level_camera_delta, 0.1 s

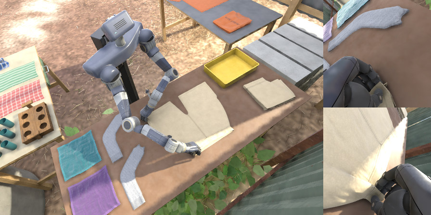R 110 1143 348, 24 92 -30, 85 -4 53, 4, tips 17 46 118, 20 64 123, 4 66 123, -12 67 122, -28 69 109. L -222 1146 653, 1 100 1, 85 -1 53, 3, tips 16 -46 118, 21 -62 123, 4 -66 123, -12 -67 122, -28 -70 109. Base. Camera 1959, -8 84 54, 100 9 0

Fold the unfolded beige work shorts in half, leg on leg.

R501504500500500501506t499491504i500498500m500500501r500497500l500499500 L502503502500500500505t500508503i500501500m500500501r500502500l500501500 B500500500
